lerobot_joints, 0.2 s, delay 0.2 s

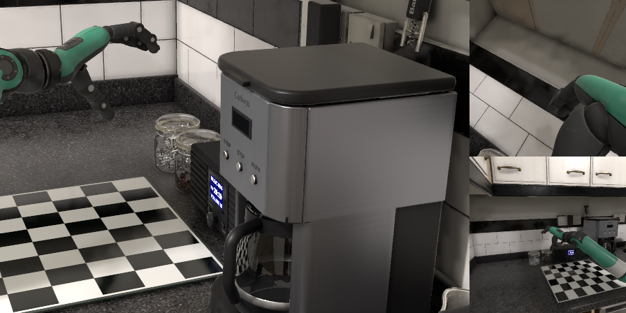R joints -46 8 116 -38 -42 31, 610 421 220, 72 28 -63, 58 23 78, 119, tips 22 -13 152, 30 130 153, 6 130 154. Camera 271 -915 569, 36 87 -34, 93 -38 2
{"j1.pos": -45.9, "j2.pos": 8.1, "j3.pos": 115.6, "j4.pos": -38.0, "j5.pos": -42.4, "j6.pos": 30.8, "grip.pos": 100, "thumb_x.pos": 21.7, "thumb_y.pos": -13.3, "thumb_z.pos": 151.7, "index_x.pos": 30.2, "index_y.pos": 129.6, "index_z.pos": 153.3, "middle_x.pos": 6.1, "middle_y.pos": 129.8, "middle_z.pos": 154.4}

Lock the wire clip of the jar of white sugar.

{"done": true}
